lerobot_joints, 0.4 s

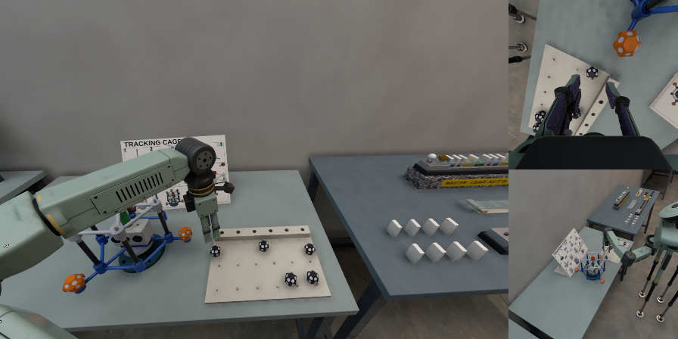R joints -65 108 80 119 70 90 21, 631 17 130, -1 1 -100, 97 24 0, 43. Torso joints 619. Base. Camera 242 -22 581, 81 -21 -55, -25 -97 0
{"j1.pos": -64.8, "j2.pos": 107.6, "j3.pos": 80.1, "j4.pos": 119.0, "j5.pos": 69.8, "j6.pos": 90.3, "j7.pos": 20.7, "grip.pos": 36, "t1.pos": 619.2, "forward.pos": 0.0, "left.pos": 0.0, "turn_left.pos": 0.0}

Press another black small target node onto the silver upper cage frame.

{"j1.pos": -63.9, "j2.pos": 104.6, "j3.pos": 86.6, "j4.pos": 122.1, "j5.pos": 75.8, "j6.pos": 85.1, "j7.pos": 15.0, "grip.pos": 36, "t1.pos": 619.2, "forward.pos": 0.0, "left.pos": 0.0, "turn_left.pos": 0.0}
